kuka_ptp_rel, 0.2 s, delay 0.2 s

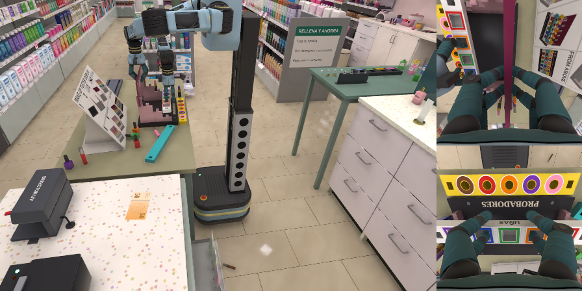R joints 73 6 -111 98 69 -71 10, 309 45 994, 0 -1 -100, 1 100 -1, 54, tips 19 -35 131, 19 35 131, -19 40 131, -19 -40 132. L joints 92 22 -108 93 -89 72 71, 456 47 1106, 0 -1 -100, 100 0 0, 0, tips 18 7 129, 19 -10 130, -19 -10 130, -19 7 130. Torso joints 927. Base. Camera 286 1383 1610, -15 -80 -58, -99 17 3

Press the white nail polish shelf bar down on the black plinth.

R: PTP_REL {A1 0.01, A2 -0.03, A3 -0.03, A4 0.21, A5 -0.13, A6 -0.07, A7 0.27}
R: GRIP(54.3)
L: PTP_REL {A1 0.66, A2 0.31, A3 0.40, A4 0.78, A5 0.36, A6 0.59, A7 0.33}
L: GRIP(0.0)
